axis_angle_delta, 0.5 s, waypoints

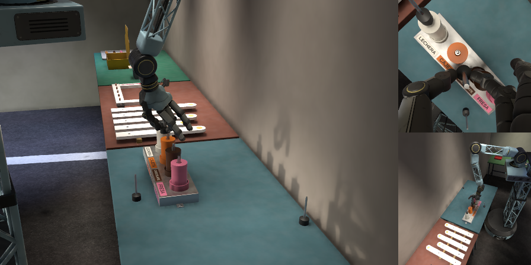R 526 255 983, 31 15 -94, 50 -87 3, 23, tips 0 -26 175, 30 95 176, 0 20 178, -30 99 175. Camera -91 -1154 1576, 44 81 -37, 88 -48 1

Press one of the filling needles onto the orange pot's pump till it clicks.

position: 1.3 1.5 -0.2; gripper: 0.8; thumb: 0.0 2.5 -1.0; index: 0.0 0.0 0.0; middle: 0.0 -3.8 -1.9; ring: 0.0 0.0 0.0
